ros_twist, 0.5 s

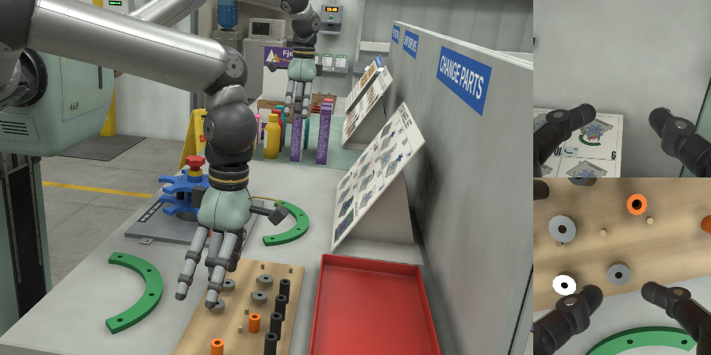R 551 -355 91, 0 0 -100, -17 -99 0, 29, tips 0 -24 145, 23 102 129, 0 23 146, -23 102 129. L 589 325 215, 0 -1 -100, 0 100 -1, 41, tips 0 30 145, 23 -102 129, 0 -28 146, -23 -100 131. Base. Camera 704 -1021 495, -13 93 -34, 98 16 6

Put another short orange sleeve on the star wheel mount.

right_twist: {linear: {x: 0.026, y: -0.165, z: -0.047}, angular: {x: 0.01, y: 0.01, z: -0.10}}
right_gripper: {position: 0.029}
right_thumb: {thumb_x: 0.000, thumb_y: 0.000, thumb_z: 0.000}
right_index: {index_x: 0.000, index_y: 0.000, index_z: 0.000}
right_middle: {middle_x: 0.000, middle_y: 0.000, middle_z: 0.000}
right_ring: {ring_x: 0.000, ring_y: 0.000, ring_z: 0.000}
left_twist: {linear: {x: 0.000, y: -0.001, z: 0.000}, angular: {x: 0.00, y: 0.00, z: 0.00}}
left_gripper: {position: 0.041}
left_thumb: {thumb_x: 0.000, thumb_y: 0.000, thumb_z: 0.000}
left_index: {index_x: 0.000, index_y: 0.000, index_z: 0.000}
left_middle: {middle_x: 0.000, middle_y: 0.000, middle_z: 0.000}
left_ring: {ring_x: 0.000, ring_y: 0.000, ring_z: 0.000}
cmd_vel: {linear: {x: 0.000, y: 0.000}, angular: {z: 0.000}}
